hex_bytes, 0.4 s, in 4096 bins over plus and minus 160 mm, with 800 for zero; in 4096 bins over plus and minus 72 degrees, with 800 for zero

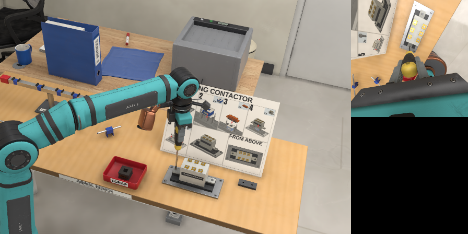R 69 1013 1152, 0 100 0, 28 0 -96, 31. Camera 1230, 4 63 78, 100 -6 0

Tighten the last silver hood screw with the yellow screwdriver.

805803806800800800CD9
